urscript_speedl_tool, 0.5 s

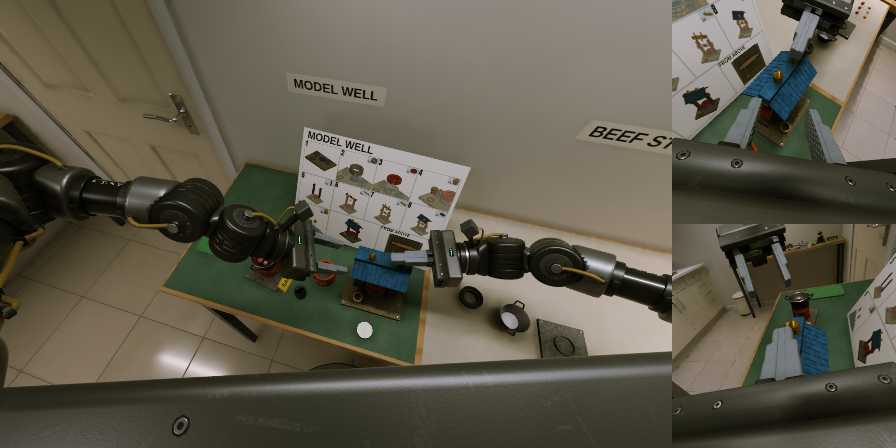R 130 520 261, -98 17 7, 7 0 100, 0. L 5 498 254, 79 60 10, 12 0 -99, 50. Base. Camera 707, 0 83 56, 100 0 0

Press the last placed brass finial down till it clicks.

speedl(in_tool([0.019, -0.002, -0.004, 0.00, -0.01, 0.00]), a=5) # right
rq_move(255) # right
speedl(in_tool([0.000, 0.000, 0.000, 0.00, 0.00, 0.00]), a=5) # left
rq_move(140) # left
set_base([0.000, 0.000, 0.000])
